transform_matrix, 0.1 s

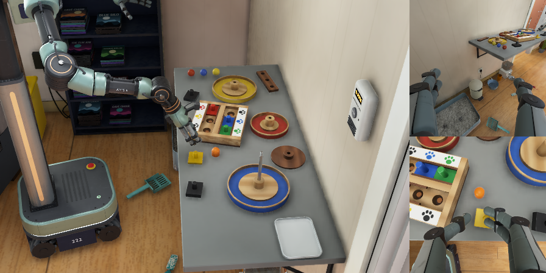R 485 -620 85, 47 -10 -88, -22 -98 0, 22, tips 0 -20 146, 12 19 147, -12 19 147. L 515 334 138, 61 -72 -34, -78 -62 -8, 126, tips 0 75 145, 12 -74 147, -12 -74 147. Base. Camera 54 -1945 1213, 26 73 -63, 94 -33 0
right matrix: 0.858 -0.217 0.466 0.485 -0.190 -0.976 -0.105 -0.620 0.478 0.001 -0.878 0.085; gripper: 0.022; thumb: 0.000 -0.020 0.146; index: 0.012 0.019 0.147; middle: -0.012 0.019 0.147
left matrix: 0.152 -0.780 0.607 0.515 -0.313 -0.620 -0.719 0.334 0.937 -0.080 -0.339 0.138; gripper: 0.126; thumb: 0.000 0.075 0.145; index: 0.012 -0.074 0.147; middle: -0.012 -0.074 0.147
base: 0.000 0.000 0.000

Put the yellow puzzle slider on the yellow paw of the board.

right matrix: 0.861 -0.200 0.467 0.477 -0.175 -0.980 -0.096 -0.630 0.477 0.001 -0.879 0.070; index: 0.012 0.018 0.147; middle: -0.012 0.018 0.147
left matrix: 0.153 -0.780 0.607 0.516 -0.312 -0.621 -0.719 0.335 0.938 -0.080 -0.338 0.138
